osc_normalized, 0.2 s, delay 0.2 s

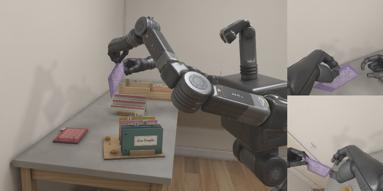R 528 -258 312, 41 88 -25, 91 -40 9, 21, tips 16 29 124, 24 65 125, 6 64 125, -10 41 66, -21 40 59. L 574 -143 365, 1 -57 -82, -91 33 -24, 0, tips 15 -42 124, 22 -53 125, 7 -53 125, -10 -43 56, -22 -42 50. Base. Camera 633 942 477, -15 -96 -23, -99 15 4

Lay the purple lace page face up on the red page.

[0.030, 0.069, -0.015, 0.000, 0.000, 0.000, 0.80, 0.000, 0.007, 0.000, 0.000, -0.012, 0.000, 0.000, -0.016, 0.000, 0.000, 0.000, 0.000, 0.000, 0.000, 0.000, 0.000, 0.000, 0.000, 0.000, 0.000, 0.000, 0.99, 0.000, 0.000, 0.000, 0.000, 0.000, 0.000, 0.000, 0.000, 0.000, 0.000, 0.000, 0.000, 0.000, 0.000, 0.000, 0.000, 0.000, 0.000]
